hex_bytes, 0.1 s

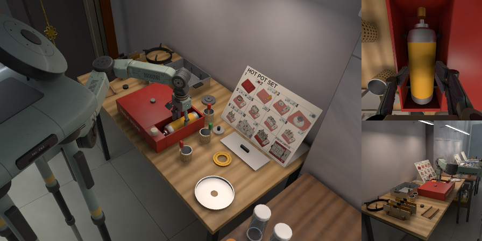R 4 1000 1073, 0 100 1, -60 -1 80, 65. Base. Camera 1080, 0 68 73, 100 0 0

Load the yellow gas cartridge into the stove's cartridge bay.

8027F07628007F97F1593800800800
